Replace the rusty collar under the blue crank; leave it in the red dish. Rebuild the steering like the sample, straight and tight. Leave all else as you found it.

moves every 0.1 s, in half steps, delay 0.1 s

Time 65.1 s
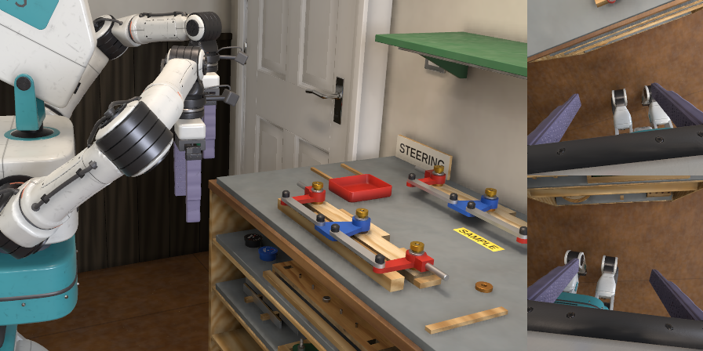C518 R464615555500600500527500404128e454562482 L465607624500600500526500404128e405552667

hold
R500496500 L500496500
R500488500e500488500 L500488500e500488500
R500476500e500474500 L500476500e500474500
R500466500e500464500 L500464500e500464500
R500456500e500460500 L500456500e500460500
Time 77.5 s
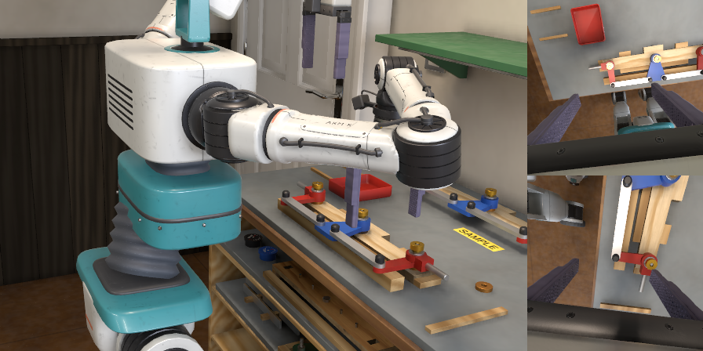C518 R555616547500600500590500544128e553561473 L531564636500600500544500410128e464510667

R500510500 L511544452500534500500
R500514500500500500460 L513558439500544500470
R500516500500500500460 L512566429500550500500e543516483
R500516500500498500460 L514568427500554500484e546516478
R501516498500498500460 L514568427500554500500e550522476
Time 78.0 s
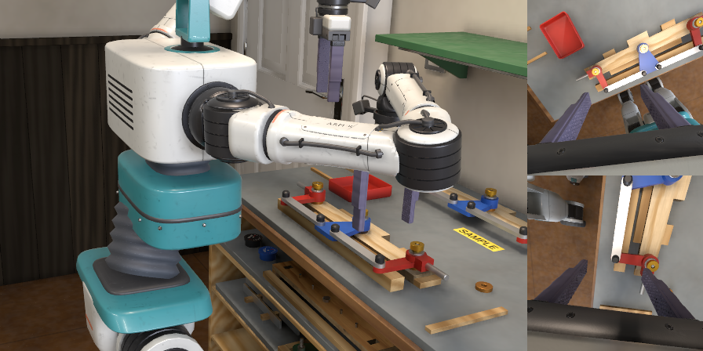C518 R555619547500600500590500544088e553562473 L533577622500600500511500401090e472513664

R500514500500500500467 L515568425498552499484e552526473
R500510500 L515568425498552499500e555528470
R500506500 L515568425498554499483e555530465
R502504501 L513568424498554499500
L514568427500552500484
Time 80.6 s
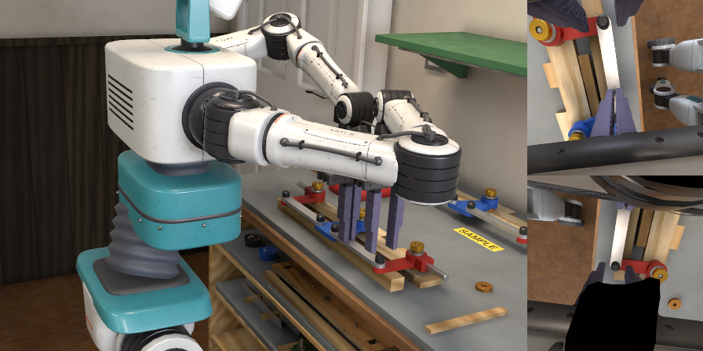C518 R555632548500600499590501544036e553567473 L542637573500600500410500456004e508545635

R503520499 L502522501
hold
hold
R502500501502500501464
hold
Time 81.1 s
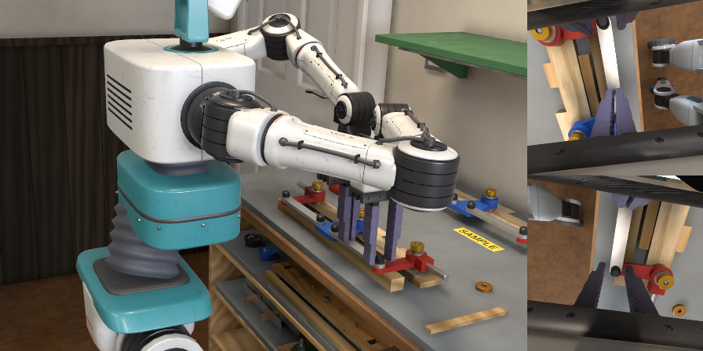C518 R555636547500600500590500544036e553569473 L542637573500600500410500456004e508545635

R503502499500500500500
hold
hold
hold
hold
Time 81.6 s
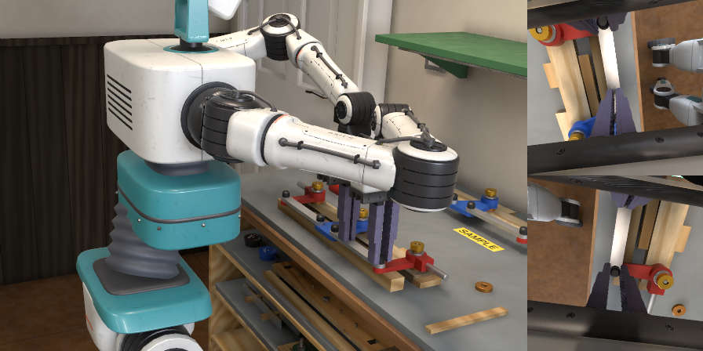C518 R555636548500600500590500544017e553569472 L542637573500600500410500456004e508545635

hold
R500494500
R500486500
R502480501
R502474501
R502468501
R500510500 L501500498500500500500
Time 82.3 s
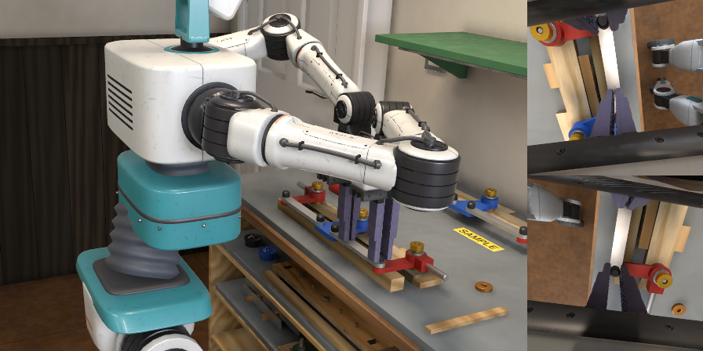C518 R555634548500600500590500544017e553569473 L542637573500600500410500456004e508545635

R503526499499500502500
hold
R500498500
hold
R500500500
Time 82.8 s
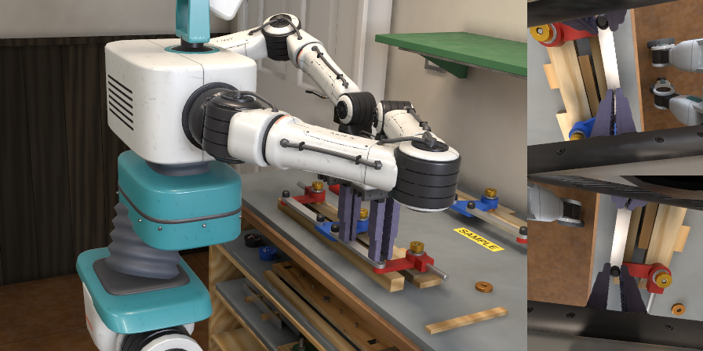C518 R555635547499600500590501544017e553569473 L542637573500600500410500456004e508545635

R500492500
R500482500
R500476500
R500476500
R500478500
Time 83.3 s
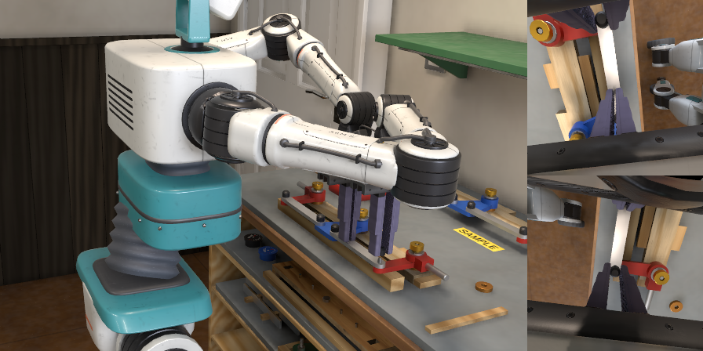C518 R555632548499600500590501544017e553568473 L543637573500600500410500456004e508545635

R500480500
hold
R500498500
R500500500
hold
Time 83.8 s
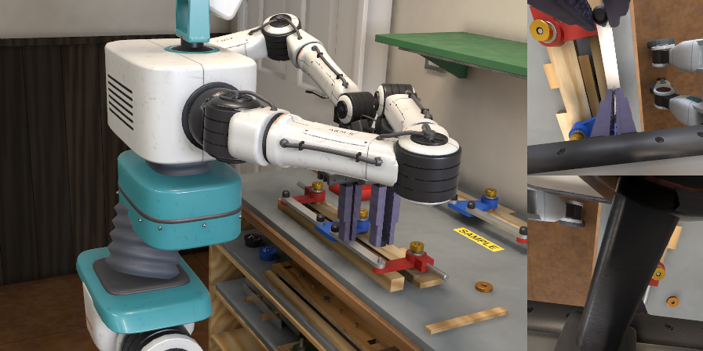C518 R555627547499600500590501544017e553567473 L543637573500600500410500456004e508545635

R501498498 L500498500
R506486495 L500482500
R515476486 L498462503500500500504
R536478464 L493444514
R554494445501500498500 L486438531500500500507
R556520443 L471460560e468462561
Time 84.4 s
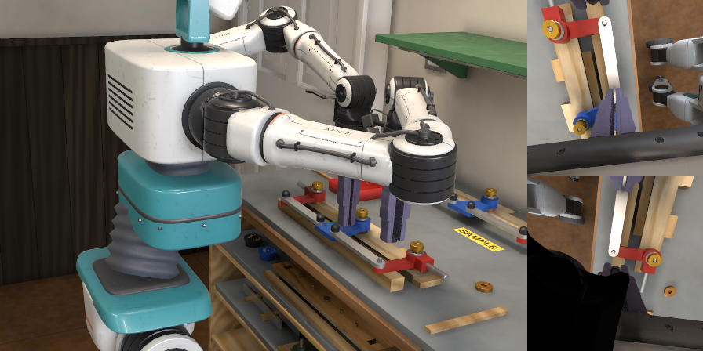C518 R561623542499600500590501544017e551565469 L541628575500600499410500456005e506541637

R546544454 L459486586500500500506
R527566475 L453498597
R508578491 L453502597501500503506e450490587
R500574500 L453504597501500503500e444492583
R499562502 L453502597502500501505e436496582
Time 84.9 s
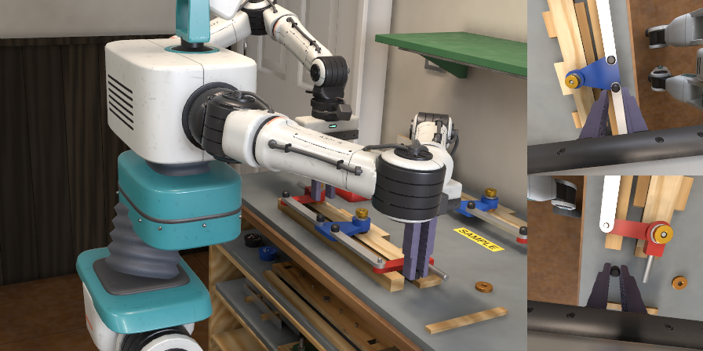C518 R569639534500600500590500544017e545569462 L530624599501600499410500456024e495535659

R499544502 L452500598e430500578
R500526500 L453500597502500501505e425504575
R500512500 L454502592e423508566
L458502583e426510556
L469502563e441510540
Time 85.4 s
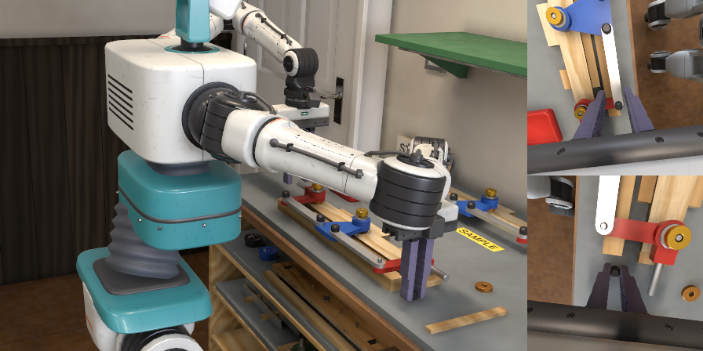C518 R569647534500600500590500544017e545572462 L517624625501600499410500456034e474535680

L482504541e463506523
L491502520
L498500506502500501503
hold
hold
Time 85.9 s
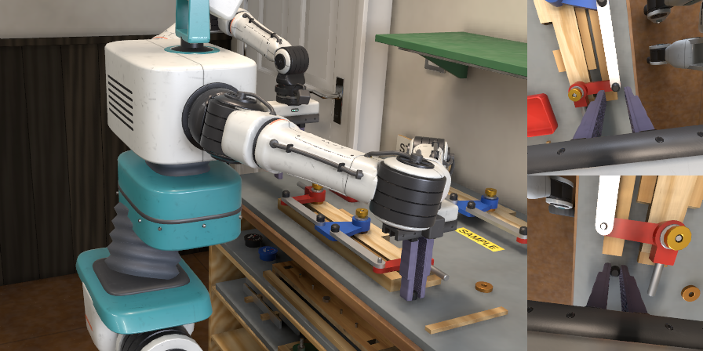C518 R569647534500600500590500544017e545572462 L514625633500600500410500456034e465537687

hold
hold
hold
R498500499500500500515
hold
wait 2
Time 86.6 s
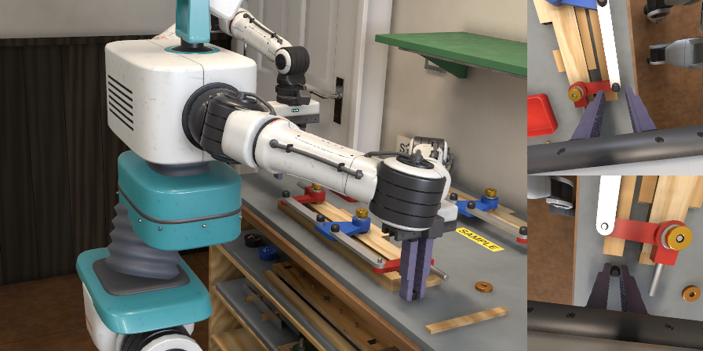C518 R569647534500600500590500544017e545572462 L514625632500600500410500456037e465537686

hold
hold
R502490501
R502472501
R500448500e499480497
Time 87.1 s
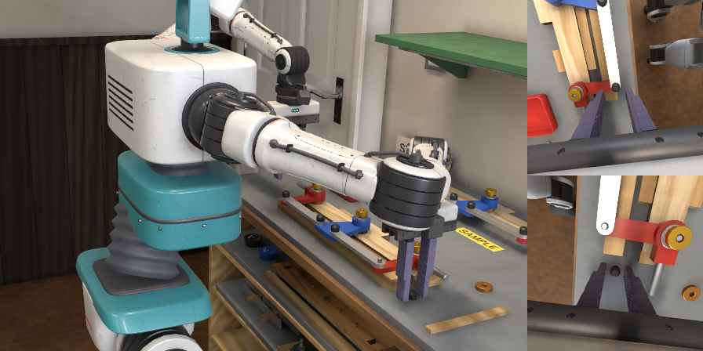C518 R569647534500600500590500544032e545572462 L514625632500600500410500456037e465537686

R498426499e502474501
R494418508e507474507
R487422523
R474444545500500500495
R459474571
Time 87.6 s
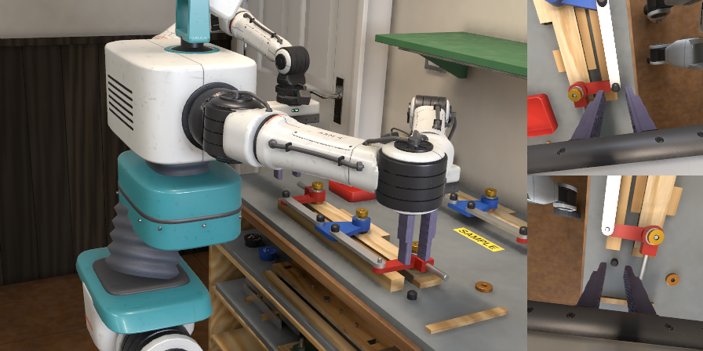C518 R567628536500600501590499544032e547566463 L514625632500600500410500456037e465537686

R449494589499500502491
R446500594
R444502593500500500496
R444500593e539496599
R446500594500500500496e531494604 L500508500
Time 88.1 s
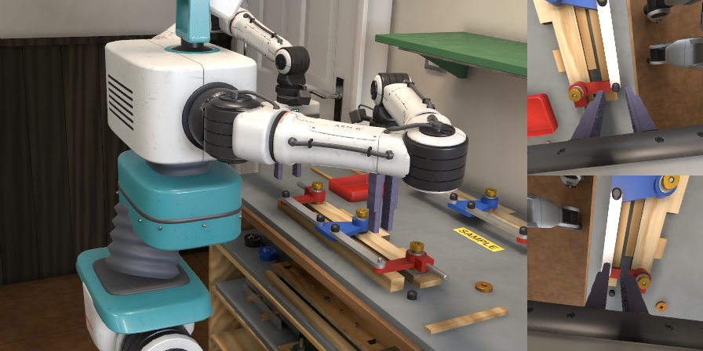C518 R554624559500600500590500544019e559566485 L514625632500600500410500456037e465537686

R446500594e523494605 L498522499
R446502594502500501496e514494604 L498534499
R446500594 L498540499499498502500
R446500594 L498538499
R446500594 L500534500
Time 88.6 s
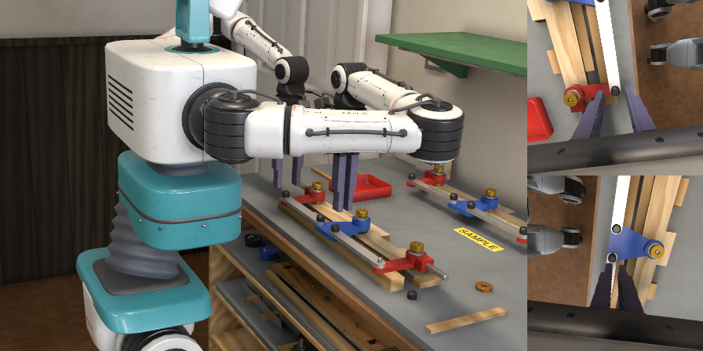C518 R539624585500600499590500544011e564564515 L513631632499600500410499456037e467540687

R449506586503500499496 L500522500501500498463
R458518573 L500510500
R471536550
R486552524
R497552508
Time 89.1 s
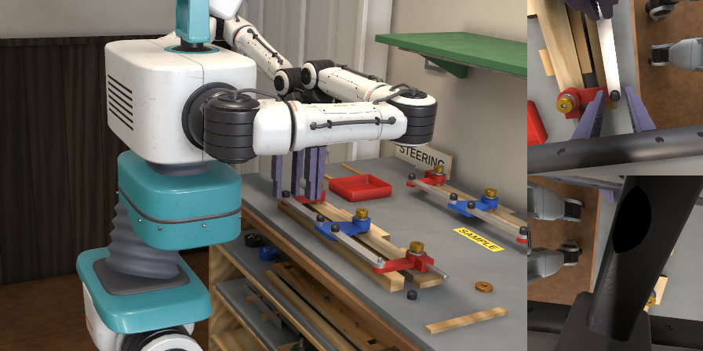C518 R526629606500600500590500544004e560566539 L513637632500600500410500456037e469542687

R500540500
R501528498
R501524498
R501524498
R501526498
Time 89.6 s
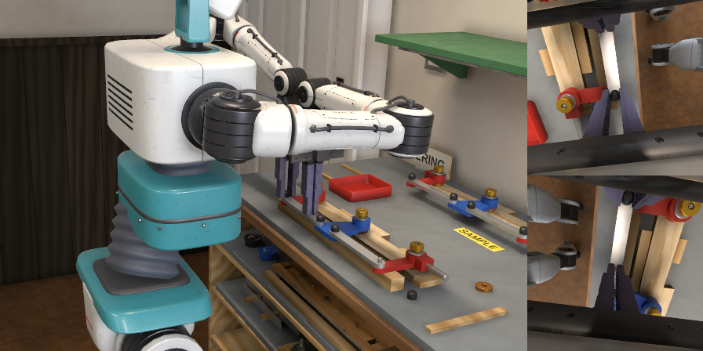C518 R526637607500600501590499544004e560571539 L513637632500600500410500456017e469542687

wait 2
L500492500
L500484500
L500478500
L502472501
L502482501499500502500
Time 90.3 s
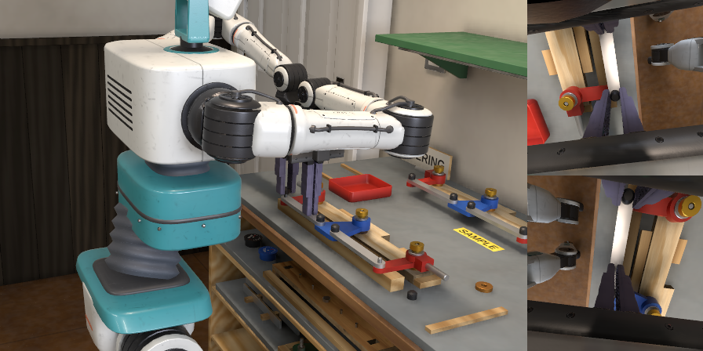C518 R526637607500600501590499545004e560571539 L513633632500600500410500456017e468541687

L503486502
L503484502
L502484501
L502486501
L502486501
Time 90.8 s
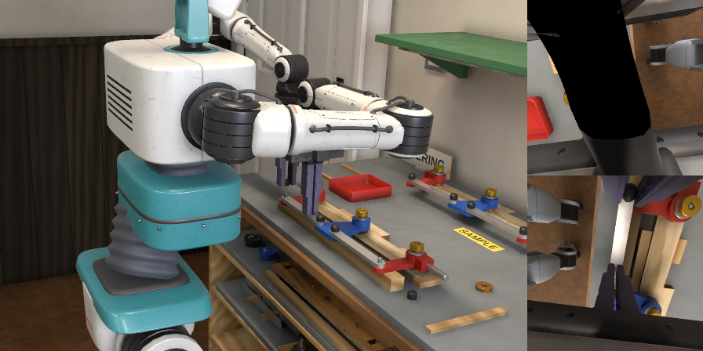C518 R526637607500600501590499545004e560571539 L513629632500600500410500456017e467539687

hold
hold
hold
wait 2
L504502505
hold
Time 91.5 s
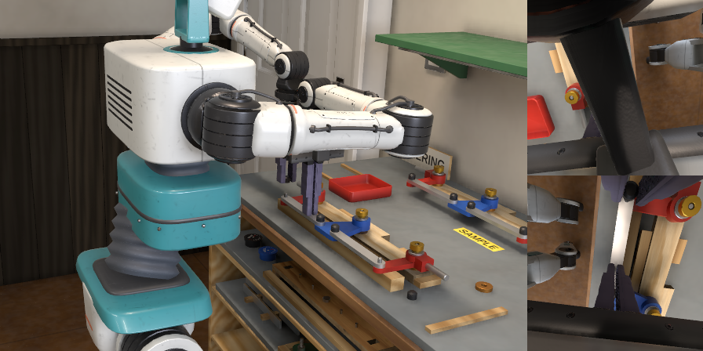C518 R526637607500600501590499545004e559571539 L513627632500600500410500456017e466539687

hold
hold
R501508498 L500486510e487488501
R501488498e501488498 L499474523
R507456497e503470495 L494478552
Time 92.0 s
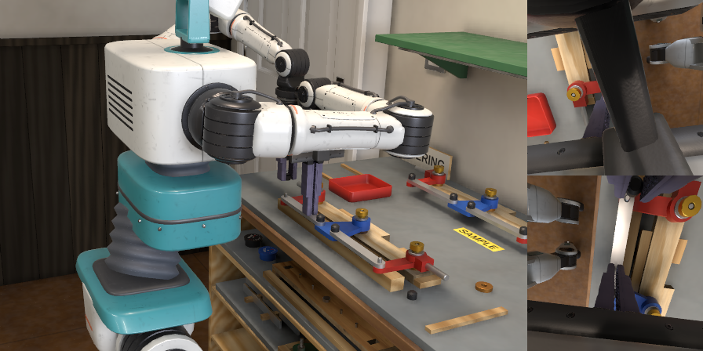C518 R526637607500600500590500544004e560571539 L513625634500600500410500456017e465538687

R512432496500504500505e505460493 L490494575
R536450490500514500500 L489522577
R556476485500528500517 L490546564
R551494486500558500500 L495568535
R533498491500584500514 L499578512
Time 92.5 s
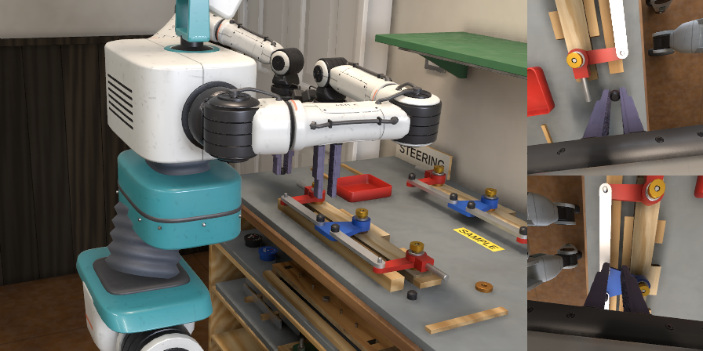C518 R535626604500600501596500529021e561564535 L511630651499600499410499455017e452543693

R524500493500594500500 L500576500
R524502493500598500500e502494489 L501564498
R523502494500598500500e502492489 L501544498e513514499
R522500493500598500500e502496489 L498526499e504504501
R522500493500598500500e502498489 L500512500e503502499
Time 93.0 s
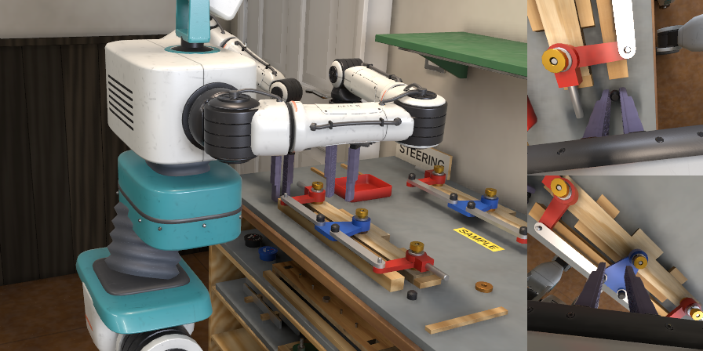C518 R541625602500600500582500442035e562564530 L511647652499600500410499456017e456550694

R523500494500596500503
R523500494500596500500
R523500494500598500500
R523500494500598500500
R523500494500596500500e501492491
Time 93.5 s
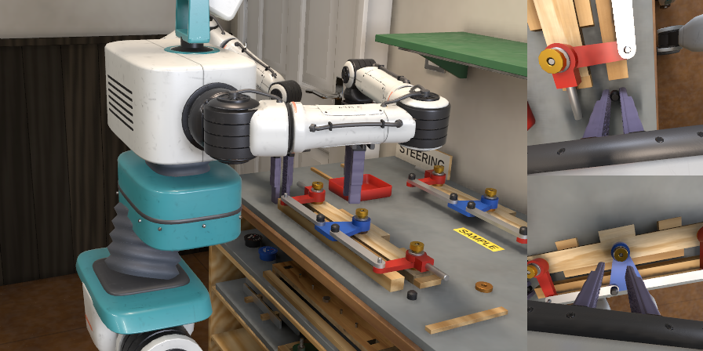C518 R548625601500600500502500400038e563564527 L511648652499600500410499456017e457550694

R521502495500592500500
R519502496501584498500
R515502496501564498500
R509502497500542500500
R506502499500520500500
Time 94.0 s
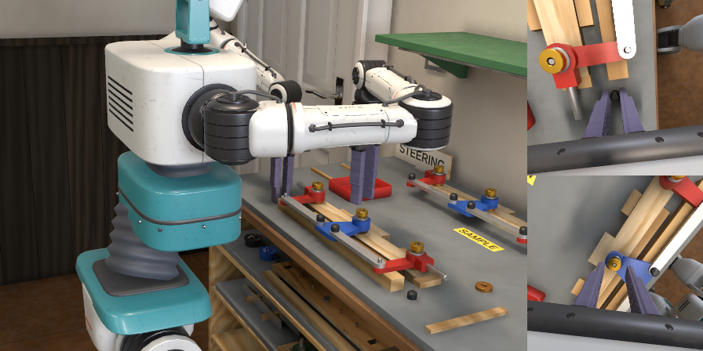C518 R553625599500600500434501425038e563563525 L511648652500600500410499456017e457551694

hold
R500500500500500500500
hold
R500502500500502500500 L500502500500500500515
R499516502500514500500
R499532502500526500500
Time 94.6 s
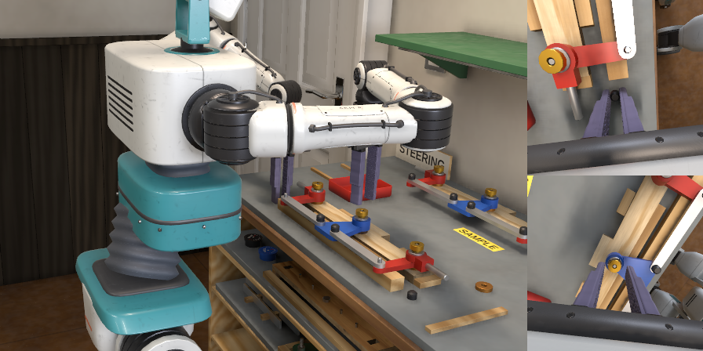C518 R553626599500600500428501430038e563563525 L511648652500600500410500456018e457551694

R499536502500520500500
R501530503
R500518500
R500506500
hold
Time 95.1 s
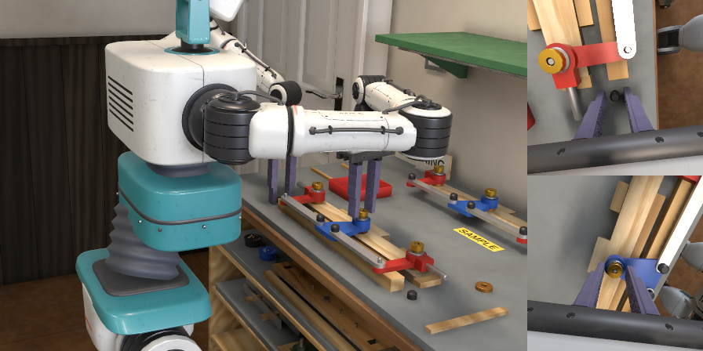C518 R553633599500600500421500439038e563567525 L511648652500600500410499456032e457551694

R500500500500500500462
hold
hold
hold
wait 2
L500496500
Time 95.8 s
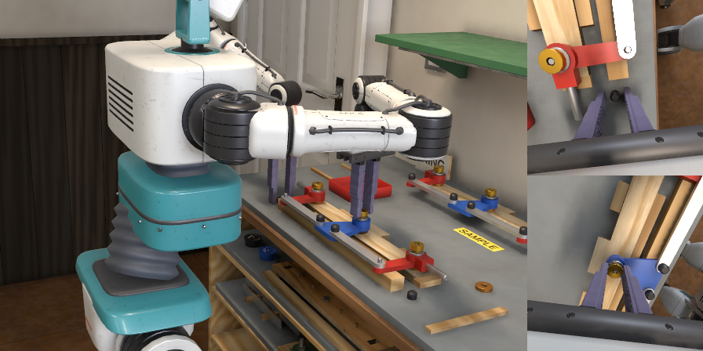C518 R553633600500600500421500439025e563567525 L511648652500600500410499456032e457551694

L500484500
L500466500
L500444500
L501428498e481468499
L503422495e490464493
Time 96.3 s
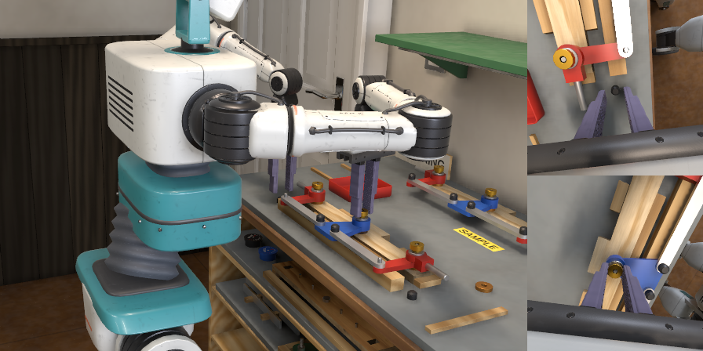C518 R553633600500600500421500439025e563567525 L511638652500600500410500456032e454548694

L512426489e498466492
L531450473e531472483
L547476457e560478473
L544492460
L531500473
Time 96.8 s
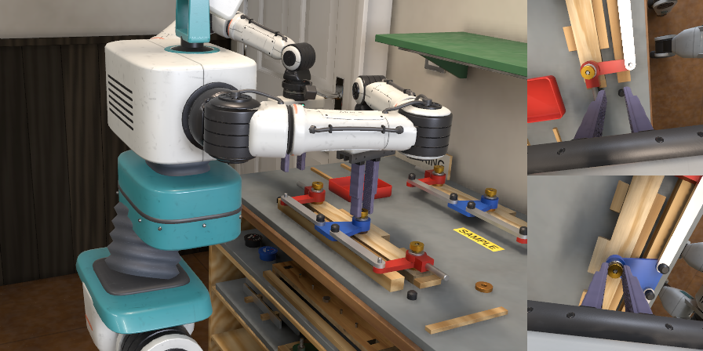C518 R553633600500600500421500439025e563567525 L518625645499600500410499456032e459540690

L515500486
hold
L500500500
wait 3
L498500499
hold
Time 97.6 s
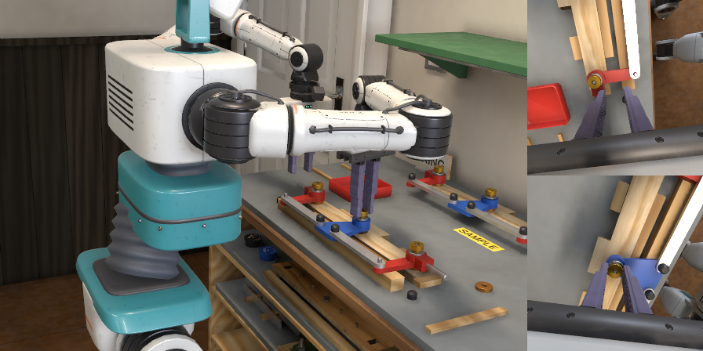C518 R553633599500600500421500439025e563567525 L521625642500600500410499456032e465539688

hold
hold
R500500500500450500500
R500500500500400500500e500498500
R500500500500384500500
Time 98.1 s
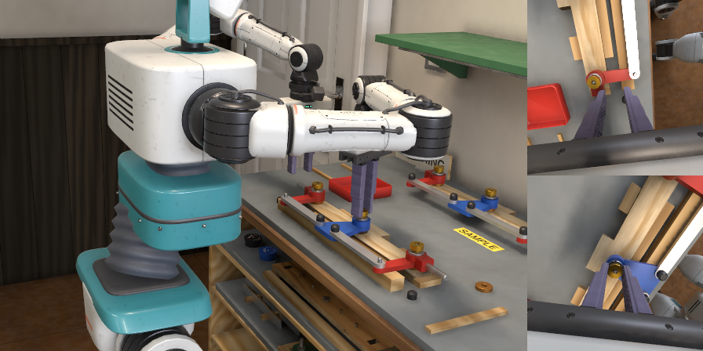C518 R553633599500600500440500420024e563567525 L521624642500600500410499456032e464539688

R500500500500382500500
R500500500500382500500e500498500
R500500500500382500500
R500500500498382499500
R500500500498382499500e501492503
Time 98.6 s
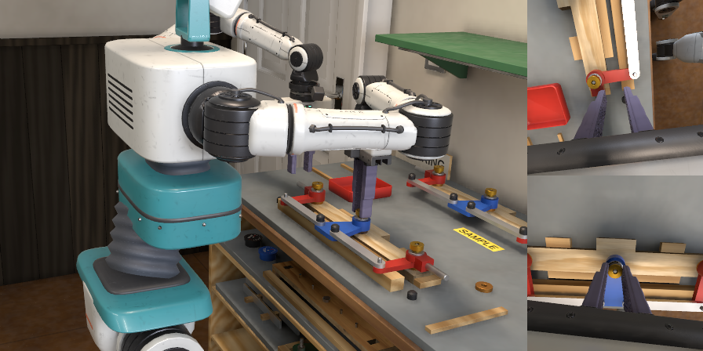C518 R553633599500600501545500411024e563567524 L521624642500600500410499456032e465539688

R500500500500380500500
R499500502500380500500
R499500502498382499500 L500498500
R499500502498382499500e499496504
R499500502500382500500
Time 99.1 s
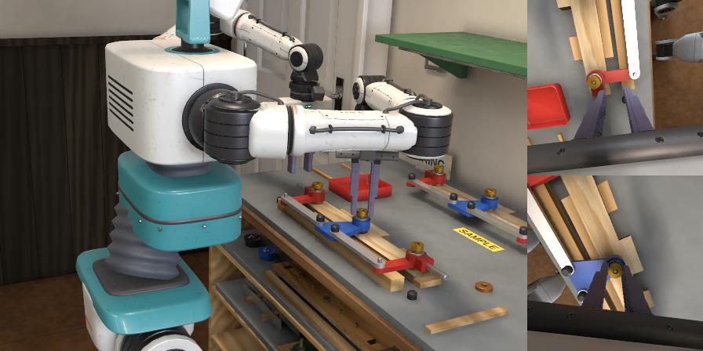C518 R553633599500600500600500502024e564567524 L521624642500600500410499456032e464539688

R499500502500382500500
R499500502500380500500
R499500502500380500500e501494503
R499500502500382500500
R497500501500382500500
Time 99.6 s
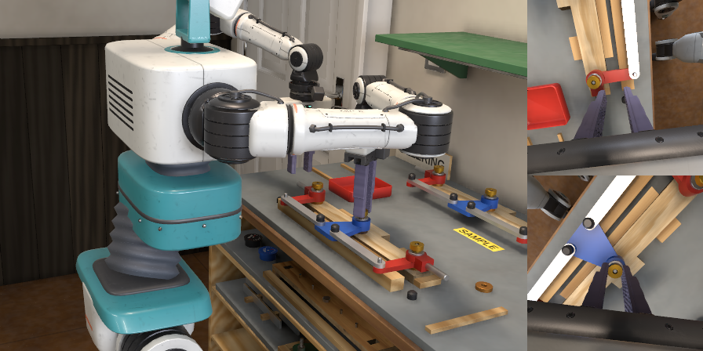C518 R553633599500600500541499591024e564566524 L521624642499600500410499456032e464539688

R497500501500382500500 L500500500
R497500501498382499500e501496503
R497500501498382499500
R497500501499380502500
R498500499499380502500e500500500
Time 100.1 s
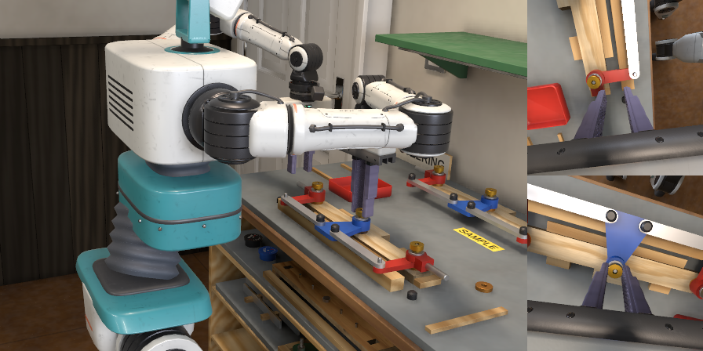C518 R553633599501600501436500577024e563566525 L521624642500600500410499456032e464539688

R498500499497390501510
R498500499497432501500
R498500499500476500500
hold
hold
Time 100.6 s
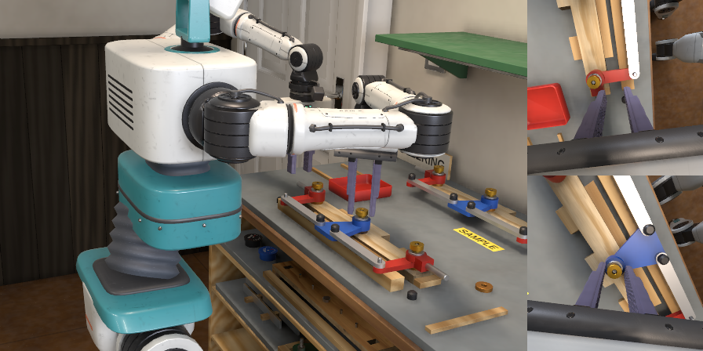C518 R553633599500600501403500522034e563566525 L521624642500600500410499456032e464539688

hold
hold
hold
R500500500500550500500
R500500500500600500500e501496503
R500500500500616500500
